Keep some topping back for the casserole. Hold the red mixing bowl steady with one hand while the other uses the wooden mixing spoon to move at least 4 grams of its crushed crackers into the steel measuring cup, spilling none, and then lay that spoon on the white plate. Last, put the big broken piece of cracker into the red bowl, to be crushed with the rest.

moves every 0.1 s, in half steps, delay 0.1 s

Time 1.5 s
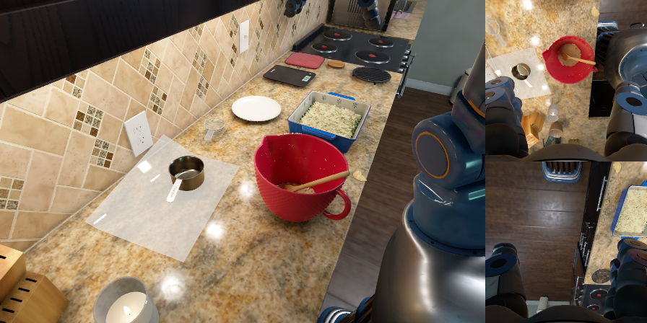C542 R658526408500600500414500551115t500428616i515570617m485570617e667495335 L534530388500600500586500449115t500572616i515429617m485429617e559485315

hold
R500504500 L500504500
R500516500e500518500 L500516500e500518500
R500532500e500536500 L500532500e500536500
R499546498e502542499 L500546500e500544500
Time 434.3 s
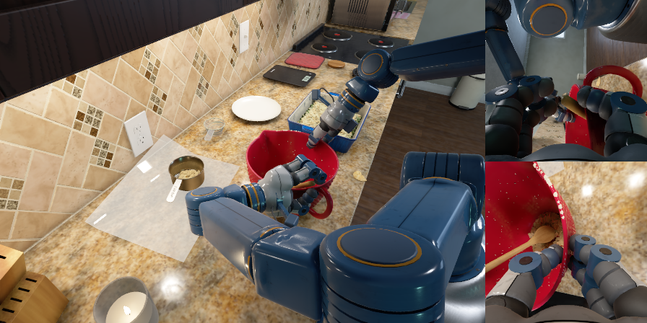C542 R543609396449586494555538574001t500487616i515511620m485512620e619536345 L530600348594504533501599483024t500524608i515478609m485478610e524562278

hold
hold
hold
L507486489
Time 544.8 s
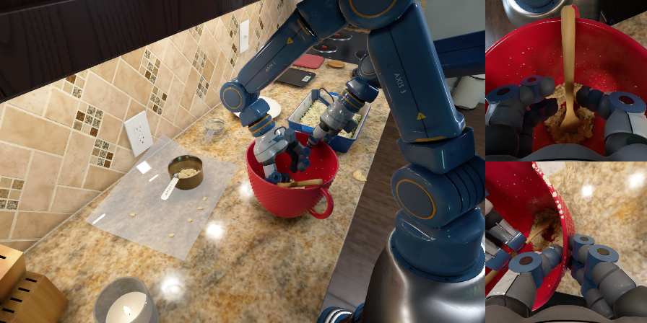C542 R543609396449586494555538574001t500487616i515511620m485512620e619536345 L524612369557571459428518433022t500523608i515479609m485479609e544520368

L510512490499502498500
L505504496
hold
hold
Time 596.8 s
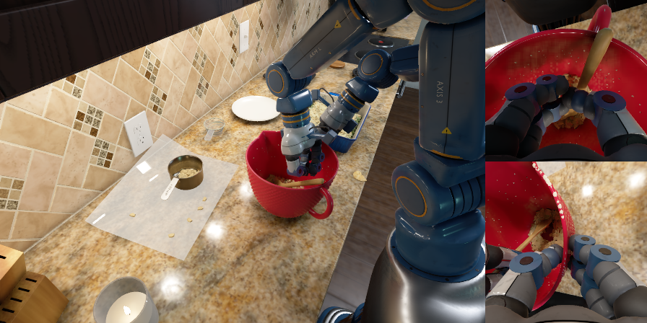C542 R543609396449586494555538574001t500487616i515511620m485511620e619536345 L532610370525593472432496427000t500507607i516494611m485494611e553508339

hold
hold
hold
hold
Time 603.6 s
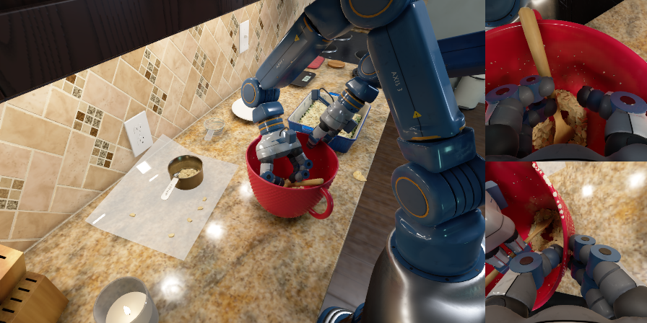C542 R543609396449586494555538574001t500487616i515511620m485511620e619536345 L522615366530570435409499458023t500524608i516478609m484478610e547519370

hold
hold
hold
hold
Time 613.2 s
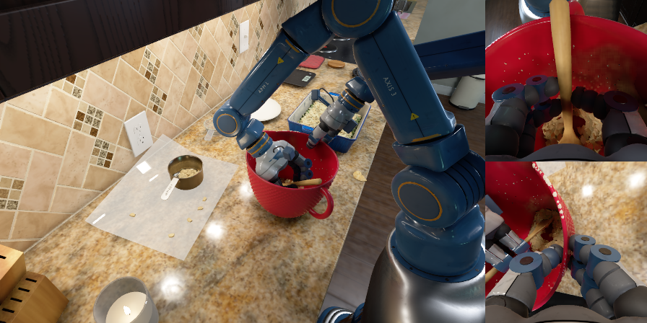C542 R543609396449586494555538574001t500487616i515511620m485511620e619536345 L528618365570565469439530427010t500516607i516484608m484485608e539524371

Li500503499
hold
hold
hold
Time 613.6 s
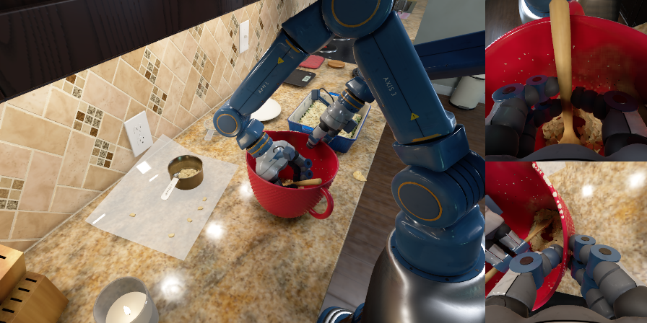C542 R543609396449586494555538574001t500487616i515511620m485511620e619536345 L528618365570565469439530427009t500516607i516484609m484485609e539524371

hold
hold
hold
Lt500497499
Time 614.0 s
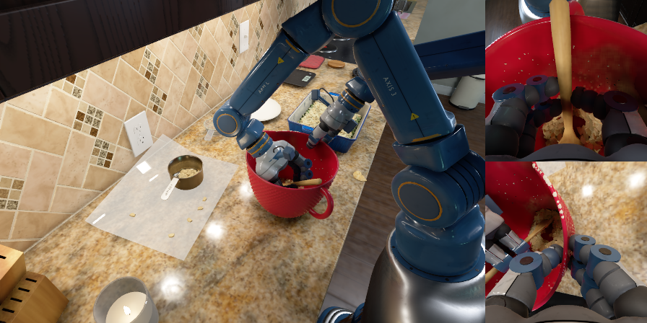C542 R543609396449586494555538574001t500487616i515511620m485511620e619536345 L528618365570565469439530427009t500516607i516485609m484485609e539524371

hold
hold
Lm500502499
Lt500498498i500502499
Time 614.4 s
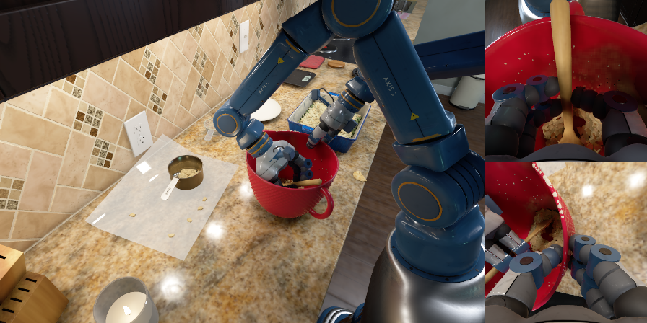C542 R543609396449586494555538574001t500487616i515511620m485511620e619536345 L528618365570565469439530427009t500517608i516485609m484485609e539524371

hold
hold
hold
hold
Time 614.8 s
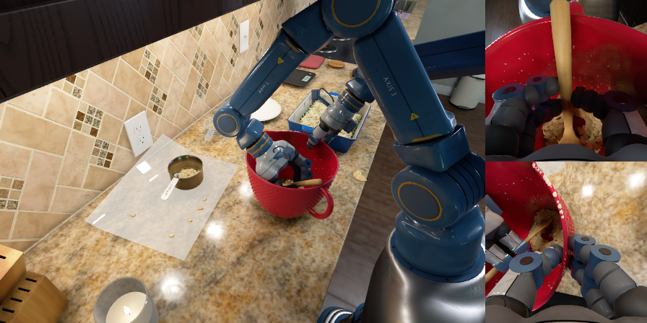C542 R543609396449586494555538574001t500487616i515511620m485511620e619536345 L528618365570565469439530427010t500517607i516485609m484485609e539524371

hold
hold
Lt500497498
hold
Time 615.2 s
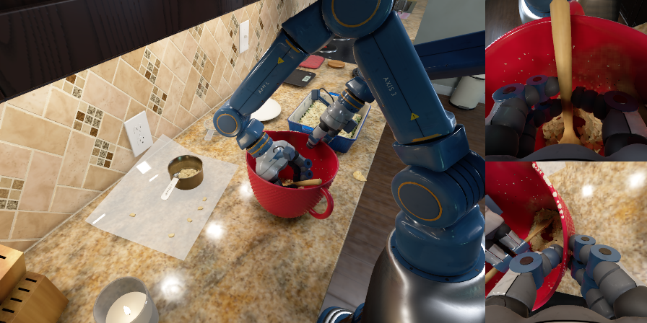C542 R543609396449586494555538574001t500487616i515511620m485511620e619536345 L528618365570565469439530427010t500517607i516485609m484485609e539524371

hold
hold
hold
hold
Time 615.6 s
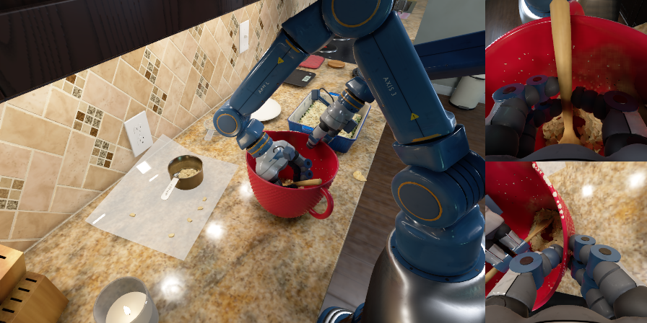C542 R543609396449586494555538574001t500487616i515511620m485511620e619536345 L528618365570565469439530427010t500517607i516485609m484485609e539524371

hold
hold
hold
hold
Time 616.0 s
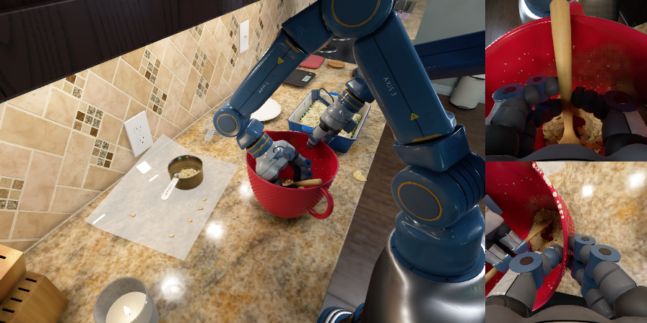C542 R543609396449586494555538574001t500487616i515511620m485511620e619536345 L528618365570565469439530427010t500517607i516485609m484485609e539524371

hold
hold
hold
hold
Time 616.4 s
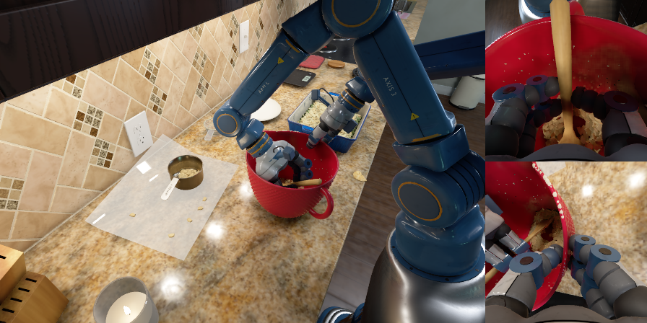C542 R543609396449586494555538574001t500487616i515511620m485511620e619536345 L528618365570565469439530427010t500517607i516485609m484485609e539524371

hold
hold
hold
hold
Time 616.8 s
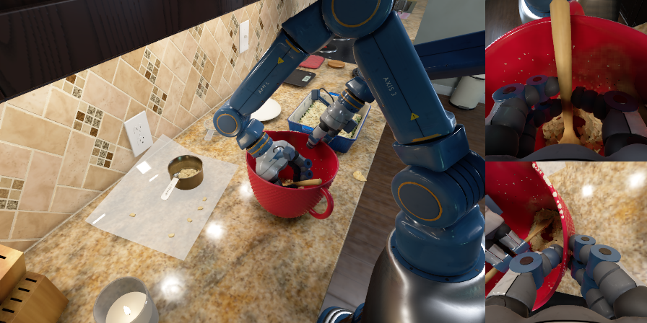C542 R543609396449586494555538574001t500487616i515511620m485511620e619536345 L528618365570565469439530427010t500517607i516485609m484485609e539524371

hold
Lt500494496i500505497m500505497
Lt500491494i500507496m500507495
hold
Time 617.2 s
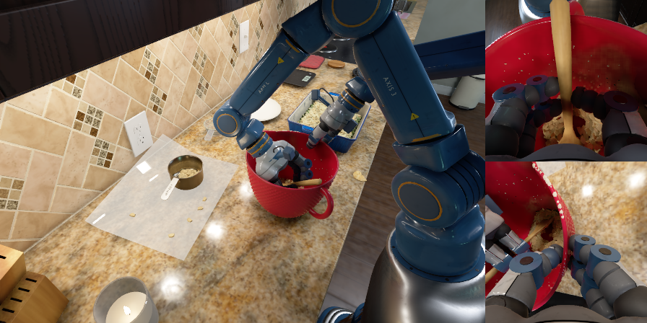C542 R543609396449586494555538574001t500487616i515511620m485511620e619536345 L528618365570565469439530427009t500516607i516485609m484485609e539524371

Li500507496m500507495
L501498502497502502500
L504498505491502507500
L509498508487504515500
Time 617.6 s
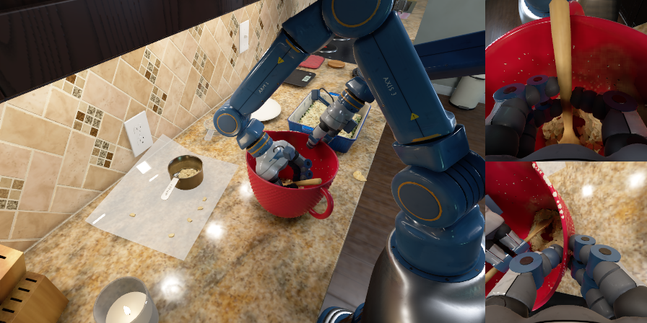C542 R543609396449586494555538574001t500487616i515511620m485511620e619536345 L528617366569565468438529427008t500516607i516485609m484486608e540524371

L511500511485506519500
L510500510484508522500
L510502510484506522500
L510504513491504517500
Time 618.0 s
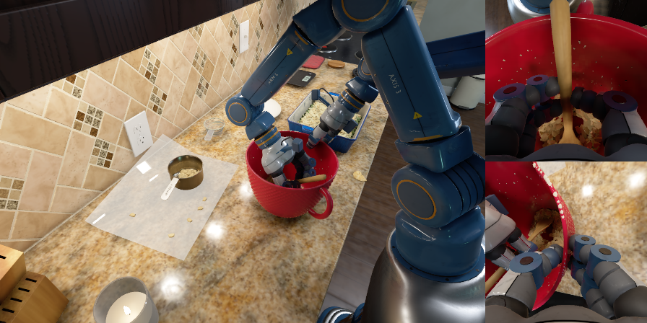C542 R543609396449586494555538574001t500487616i515511620m485511620e619536345 L530617368558570458433512427008t500516607i516485609m484486608e544521370

L508504517497502510500
L504498515505500509500
L499490511511500514500
L496484505515498516500
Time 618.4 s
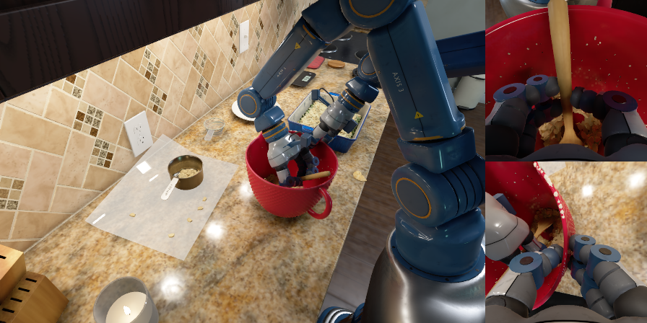C542 R543609396449586494555538574001t500487616i515511620m485511620e619536345 L531618371550574455431502428008t500516607i516485609m484486608e546519368

L500484503518498516500
L501482502518498516500
L500482503516498518500
L500480500515498516500
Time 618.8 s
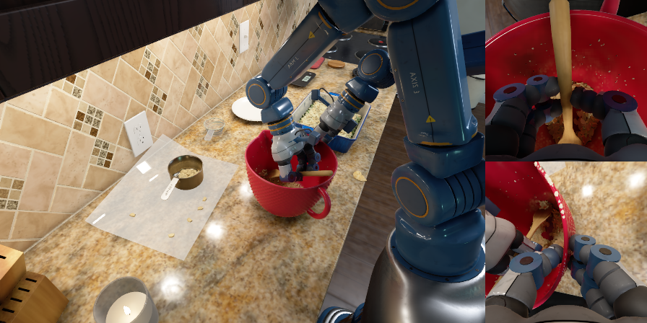C542 R543609396449586494555538574001t500487616i515511620m485511620e619536345 L531614372540584465431503427008t500516607i516485609m484486608e549512356

L502480499515498516500
L504482499516498518500
L504482499516498518500
L508480491514500515500
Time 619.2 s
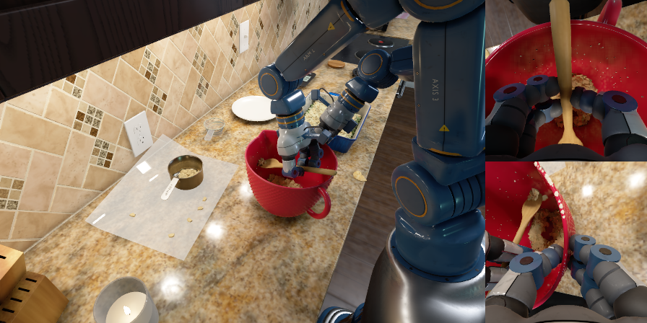C542 R543609396449586494555538574001t500487616i515511620m485511620e619536345 L531610372529593476432502427008t500516607i516485609m484486608e553508341

L516480482511500511500
L518484481509500508500
L515488483505500506500
L508492491502500503500
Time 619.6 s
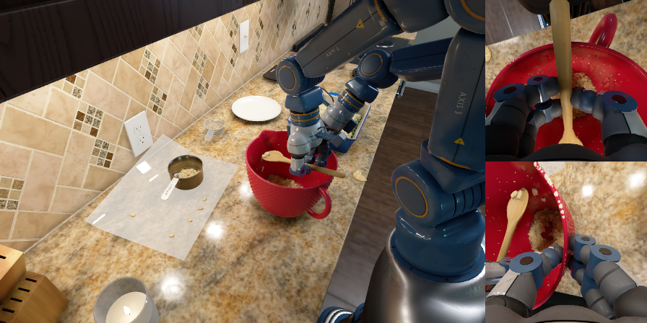C542 R543609396449586494555538574001t500487616i515511620m485511620e619536345 L534606368520597485432503427008t500516607i516485609m484486608e558507326

hold
hold
hold
hold
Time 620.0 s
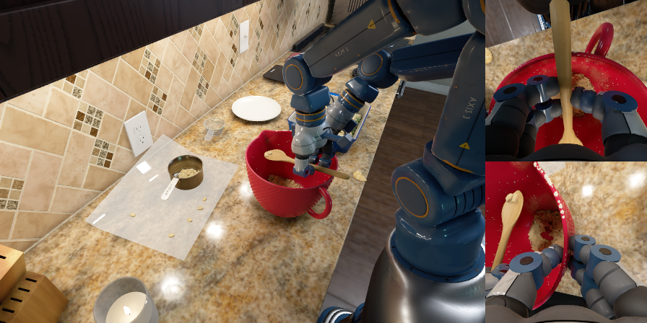C542 R543609396449586494555538574001t500487616i515511620m485511620e619536345 L535606367519597486432503427008t500516607i516485609m484486608e559507322

hold
hold
L502498499496500495500
L503494498489500489500
